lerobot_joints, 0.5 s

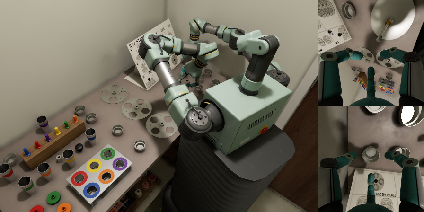R joints 90 27 -98 47 -116 102 78, 654 -296 79, 0 0 -100, 0 100 0, 74, tips 0 -45 146, 39 23 147, -39 22 147. L joints 108 -1 -97 114 -131 121 -70, 400 -22 176, 34 25 -91, -71 -57 -42, 43, tips 0 31 135, 25 -14 131, -25 -14 132. Torso joints 359. Base. Camera -311 625 969, 57 -40 -72, -54 -84 4
{"right_j1.pos": 90.5, "right_j2.pos": 27.4, "right_j3.pos": -98.0, "right_j4.pos": 47.1, "right_j5.pos": -116.1, "right_j6.pos": 101.9, "right_j7.pos": 77.8, "right_grip.pos": 52, "right_thumb_x.pos": 0.0, "right_thumb_y.pos": -45.3, "right_thumb_z.pos": 146.3, "right_index_x.pos": 38.8, "right_index_y.pos": 22.7, "right_index_z.pos": 146.7, "right_middle_x.pos": -38.8, "right_middle_y.pos": 22.3, "right_middle_z.pos": 146.7, "left_j1.pos": 108.0, "left_j2.pos": -0.5, "left_j3.pos": -97.4, "left_j4.pos": 114.1, "left_j5.pos": -130.6, "left_j6.pos": 120.6, "left_j7.pos": -70.0, "left_grip.pos": 30, "left_thumb_x.pos": 0.0, "left_thumb_y.pos": 31.2, "left_thumb_z.pos": 134.9, "left_index_x.pos": 24.8, "left_index_y.pos": -14.5, "left_index_z.pos": 131.4, "left_middle_x.pos": -25.0, "left_middle_y.pos": -14.4, "left_middle_z.pos": 131.6, "t1.pos": 359.4, "forward.pos": 0.0, "left.pos": 0.0, "turn_left.pos": 0.0}

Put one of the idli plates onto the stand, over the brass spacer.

{"right_j1.pos": 90.5, "right_j2.pos": 27.5, "right_j3.pos": -98.0, "right_j4.pos": 47.2, "right_j5.pos": -116.1, "right_j6.pos": 101.8, "right_j7.pos": 77.9, "right_grip.pos": 52, "right_thumb_x.pos": 0.0, "right_thumb_y.pos": -45.4, "right_thumb_z.pos": 146.3, "right_index_x.pos": 39.1, "right_index_y.pos": 22.9, "right_index_z.pos": 146.7, "right_middle_x.pos": -38.7, "right_middle_y.pos": 22.9, "right_middle_z.pos": 146.7, "left_j1.pos": 96.0, "left_j2.pos": 18.6, "left_j3.pos": -97.6, "left_j4.pos": 109.6, "left_j5.pos": -131.5, "left_j6.pos": 114.8, "left_j7.pos": -67.2, "left_grip.pos": 34, "left_thumb_x.pos": 0.0, "left_thumb_y.pos": 31.6, "left_thumb_z.pos": 132.1, "left_index_x.pos": 28.2, "left_index_y.pos": -16.2, "left_index_z.pos": 132.3, "left_middle_x.pos": -27.9, "left_middle_y.pos": -16.1, "left_middle_z.pos": 132.4, "t1.pos": 359.4, "forward.pos": 0.0, "left.pos": 0.0, "turn_left.pos": 0.0}
